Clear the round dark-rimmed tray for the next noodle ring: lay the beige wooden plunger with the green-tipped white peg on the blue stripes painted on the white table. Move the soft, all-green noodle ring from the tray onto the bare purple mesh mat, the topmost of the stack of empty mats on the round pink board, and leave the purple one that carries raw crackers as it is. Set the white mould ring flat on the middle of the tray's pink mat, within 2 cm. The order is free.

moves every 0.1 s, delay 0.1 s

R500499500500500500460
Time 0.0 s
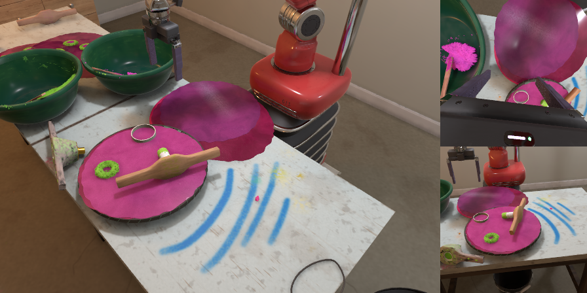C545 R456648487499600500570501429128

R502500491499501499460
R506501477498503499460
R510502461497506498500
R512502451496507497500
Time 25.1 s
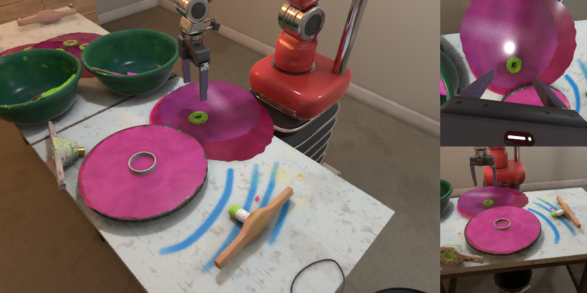C545 R481661477497600499552500414110

done
